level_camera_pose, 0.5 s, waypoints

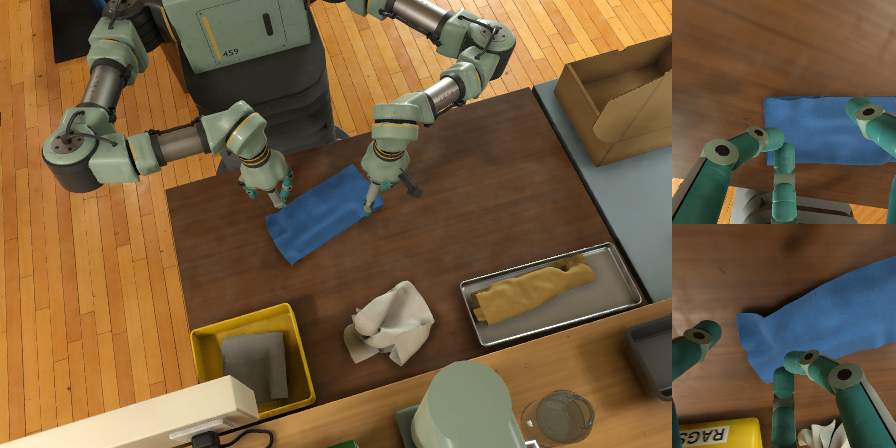R -198 1048 548, 14 99 -8, 96 -16 -24, 38, tips 0 -64 147, 8 4 147, -8 4 147. L 14 1049 566, -12 99 1, -40 -4 -92, 38, tips 0 63 147, 7 -4 147, -7 -4 147. Base. Camera 1953, -7 91 42, 100 7 0
R451762387514599492596484476038t500500500i500500500m500500500 L503762391488599501460496408038t500500500i500500500m500500500 B500500500

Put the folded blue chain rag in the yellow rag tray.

R455762395516598487597487521037i499500499m501500500 L501762388486599507438497422037m500500499
